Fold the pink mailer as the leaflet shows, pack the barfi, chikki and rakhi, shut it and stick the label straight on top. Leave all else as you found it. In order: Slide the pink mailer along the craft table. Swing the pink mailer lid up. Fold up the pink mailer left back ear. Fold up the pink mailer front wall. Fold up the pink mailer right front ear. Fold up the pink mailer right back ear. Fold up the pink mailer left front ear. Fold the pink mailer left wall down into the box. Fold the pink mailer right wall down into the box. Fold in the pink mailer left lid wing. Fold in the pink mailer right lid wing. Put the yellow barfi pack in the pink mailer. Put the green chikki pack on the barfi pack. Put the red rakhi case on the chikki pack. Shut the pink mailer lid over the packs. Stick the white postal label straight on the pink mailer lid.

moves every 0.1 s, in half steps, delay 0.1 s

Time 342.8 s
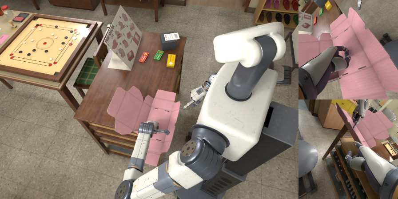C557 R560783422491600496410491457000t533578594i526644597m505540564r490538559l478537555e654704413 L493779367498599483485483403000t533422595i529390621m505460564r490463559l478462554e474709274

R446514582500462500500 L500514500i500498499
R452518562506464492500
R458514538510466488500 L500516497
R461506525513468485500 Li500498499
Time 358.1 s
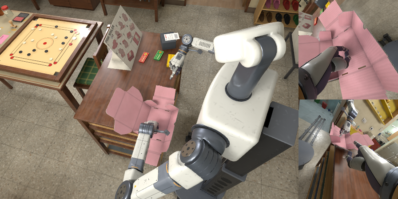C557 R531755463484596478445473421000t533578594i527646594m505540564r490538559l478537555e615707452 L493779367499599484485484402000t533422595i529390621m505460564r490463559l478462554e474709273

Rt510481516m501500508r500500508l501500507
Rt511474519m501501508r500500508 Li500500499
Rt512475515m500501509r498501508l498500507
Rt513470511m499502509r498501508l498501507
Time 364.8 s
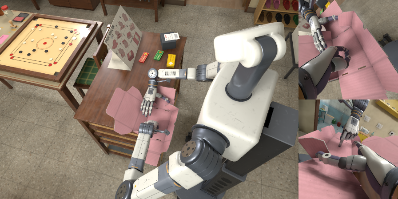C557 R494780413511592461463467413096t606514581i527645595m504653602r483645597l461623585e569723435 L493779367499599484485484402000t533422595i529391622m505460564r490463559l478462554e474709273

R500516503
R507510501
R515506497
R521504496 Li501500499
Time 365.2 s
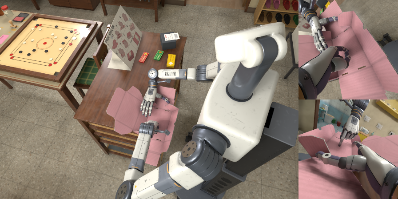C557 R494781413510592462464468413096t606514581i526643597m504653602r483645597l461623585e570723435 L493779367498599484485484402000t533422595i528390622m505460564r490463559l478462554e474709273

R522504495500500497500
R519504495
R521504494503500497500 Li500501500
R521504496
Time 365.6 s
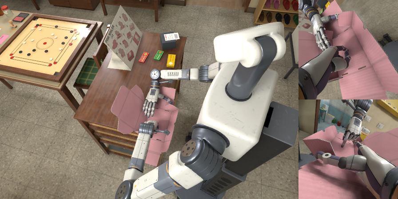C557 R498781411510592462463468413096t606514581i526643597m504653602r483645597l461623585e574724435 L493779367499599484485484402000t533422595i529390621m505460564r490463559l478462554e474709273

R522506495503500497500 Li500501501
R521506496504500498500
R521508496505500497500
R521508496505500497500
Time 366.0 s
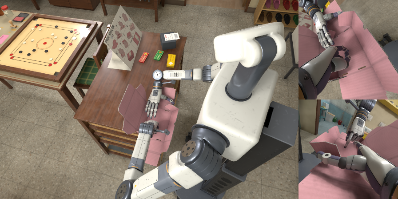C557 R503781411511593465463472412096t606514581i526643597m504653602r483645597l461623585e580725436 L493779367499599484485484402000t533422595i529391621m505460564r490463559l478462554e474709273

R521508496505500497500
R521508496505498497500
R521508496508498496500l499500501
R520510498508500496500l498499502
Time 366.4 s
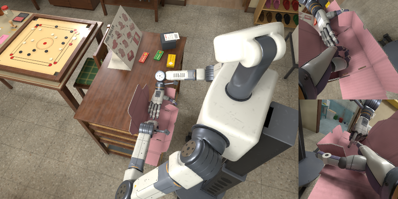C557 R507782410513594469463476410096t606514581i526643597m504653602r483645597l461623585e584725436 L493779367499599484485484402000t533422595i529391621m505460564r490463559l478462554e474709273

R520510498508500496500l498498502 Li500500501
R520510498507500495500l497500499
R518510500508500496500l498501498
R514508501505500497500l500501498 Li501500500
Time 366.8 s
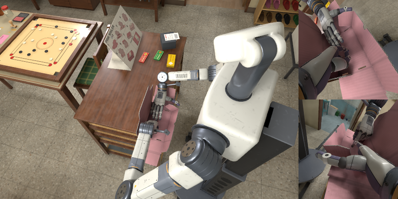C557 R511783409514596475462482409096t606514581i526643597m504653602r483645597l458622586e588725437 L493779367499599484485484402000t533422595i529391622m505460564r490463559l478462554e474709273

Rl503501498 Li501499500
R504506501l505501499
Rl505501500
Rl504499502 Li500498499
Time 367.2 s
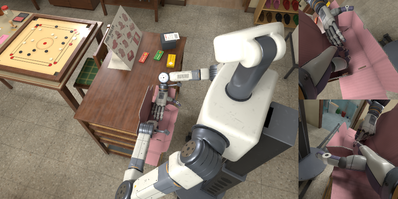C557 R512784409515596477462484409096t606514581i526643597m504653602r483645597l462624583e589725437 L493779367499599484485484402000t533422595i529390622m505460564r490463559l478462554e474709273

Rl500499502
R502510501l497498502
R502514501l497499502 L500516497
R503514503l497499501
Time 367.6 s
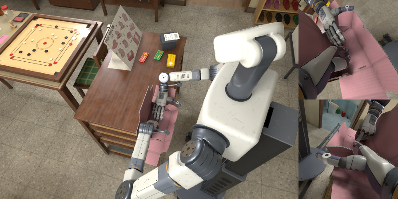C557 R512784409514596477462484409096t606514581i526643597m504653602r483645597l463623585e589725437 L493779367499599484485484402000t533422595i529390622m505460564r490463559l478462554e474709273

R503514503l497500500 Li500498499
R503514503l497501498
hold
Rl500501498 Li500500499
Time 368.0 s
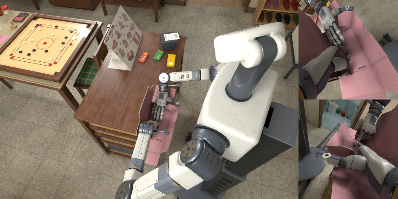C557 R512784409513597478463484409096t606514581i526643597m504653602r483645597l459622586e589725437 L493779367499599484485484402000t533422595i529389621m505460564r490463559l478462554e474709273

R504514501l502502498
Rl504502498
Rl505501499 Li500499500
Rm500498503r500498502l504501499 Li501498500
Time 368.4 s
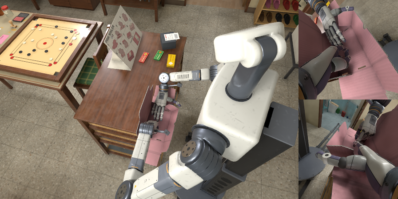C557 R512784409513597478463484409096t606514581i526643597m504653602r483645597l461625583e589725437 L493779367498599484485484402000t533422595i529390620m505460564r490463559l478462554e474709273

Rm500495505r501495505l501500500
Rm499495505r502495505l498498503 Li501500501
Rm499495505r502495505l498497504 Li500501501
Rm499494505r501495505l498497504
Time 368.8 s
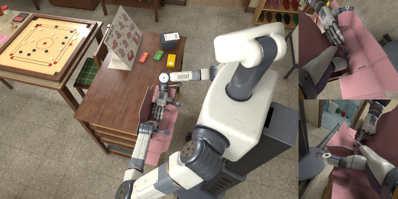C557 R512784409513597478463484409096t606514581i526643597m504649607r483641602l463625583e589725437 L493779367498599484485484402000t533422595i529389621m505460564r490463559l478462554e474709273

Rm500494505r501495505l497501498
Rm500494505r500495505l497501498
Rm500494505r500494504l497501498
Rm500494504r500494504
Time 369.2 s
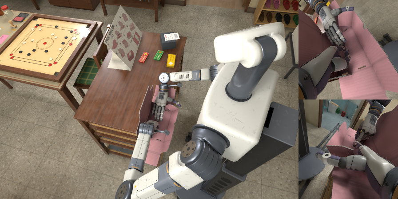C557 R512784409513597478463484409096t606514581i526643597m503641613r485634608l459622586e589725437 L493779367499599484485484402000t533422595i529390621m505460564r490463559l478462554e474709273

Rm500494504r501494504l500502498
Rm500494504r501494504l502502498
Rm500494504r501494504l504502498
Rm500494504r500494504l505502498 Li500501500
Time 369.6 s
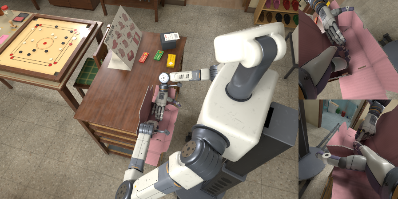C557 R512784409513597478463484409096t606514581i526643597m504634619r486626613l460623585e589725437 L493779367499599484485484402000t533422595i529390621m505460564r490463559l478462554e474709273

Rm500493504r500494503l504502498
Rm500493503r500494503l501502498
Rm500493503r501494503l497501498
Rm500493503r501494503l496501498
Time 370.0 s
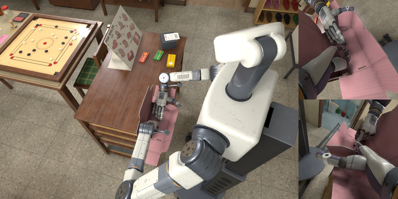C557 R512784409513597478463484409096t606514581i526643597m504626623r486619617l464625583e589725437 L493779367499599484485484402000t533422595i529390621m505460564r490463559l478462554e474709273

Rm500493503r501494503
Rr500494503l496501498
R505516504r500494502 Li500501501
R505518504r500495502
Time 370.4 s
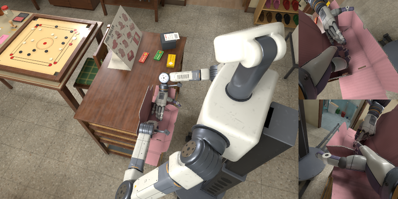C557 R512784409513596477463483409096t606514581i526643597m504624624r487616619l460625583e589725437 L493779367499599484485484402000t533422595i529390621m505460564r490463559l478462554e474709273

R505520504l499501498
hold
hold
R506522502
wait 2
L498486499i500502500
